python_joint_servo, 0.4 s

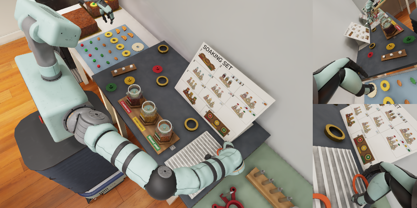R joints 62 98 -77 76 153 -45 -48, 503 -556 887, 3 -6 -100, 88 47 0, 51, tips 13 8 104, 20 72 106, 5 71 106. L joints 105 106 -91 105 154 -72 -27, 453 354 1053, 0 0 -100, -50 87 0, 11, tips 12 -23 104, 12 -56 106, 6 -36 62. Torso joints 207. Base. Camera 76 -599 1745, 33 42 -84, 81 -59 2
right.servo_j([1.074, 1.708, -1.346, 1.319, 2.664, -0.792, -0.838])
right.gripper.move(0.051)
right.move_thumb(0.013, 0.008, 0.104)
right.move_index(0.020, 0.072, 0.106)
right.move_middle(0.005, 0.071, 0.106)
left.servo_j([1.832, 1.844, -1.587, 1.836, 2.679, -1.263, -0.471])
left.gripper.move(0.011)
left.move_thumb(0.012, -0.023, 0.104)
left.move_index(0.012, -0.056, 0.106)
left.move_middle(0.006, -0.036, 0.062)
torso.move(0.207)
base.move(0.000, 0.000, 0.000)

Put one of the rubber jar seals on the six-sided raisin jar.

right.servo_j([1.113, 1.823, -1.301, 1.534, 2.635, -0.862, -0.784])
right.gripper.move(0.050)
right.move_thumb(0.013, 0.009, 0.104)
right.move_middle(0.005, 0.071, 0.105)
left.move_thumb(0.012, -0.022, 0.104)
left.move_index(0.013, -0.057, 0.105)
